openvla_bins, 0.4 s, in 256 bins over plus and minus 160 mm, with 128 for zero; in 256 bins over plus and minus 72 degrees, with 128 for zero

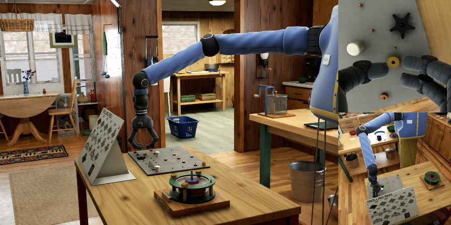R -129 188 1971, 7 99 15, -99 5 14, 17, tips 0 -20 159, 15 19 160, -15 19 160. Base. Camera 1396, -3 -99 -17

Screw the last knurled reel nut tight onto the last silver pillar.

131 141 132 128 128 128 28 128 128 128 128 128 128 128 128 128 128 128 128
